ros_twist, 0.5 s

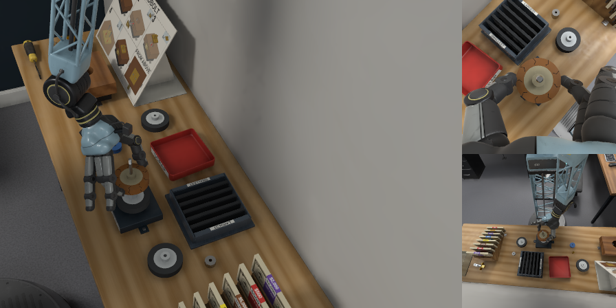R 524 -6 945, 34 -42 -85, -78 -62 -1, 83, tips 0 -55 176, 30 117 163, 0 51 178, -30 126 156. Camera 297 -812 1944, 37 57 -74, 89 -45 9

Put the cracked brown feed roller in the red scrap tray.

twist: {linear: {x: 0.003, y: 0.000, z: 0.177}, angular: {x: 0.00, y: 0.00, z: 0.00}}
gripper: {position: 0.068}
thumb: {thumb_x: 0.000, thumb_y: 0.000, thumb_z: 0.000}
index: {index_x: 0.000, index_y: 0.000, index_z: 0.000}
middle: {middle_x: 0.000, middle_y: 0.000, middle_z: 0.000}
ring: {ring_x: 0.000, ring_y: 0.000, ring_z: 0.000}
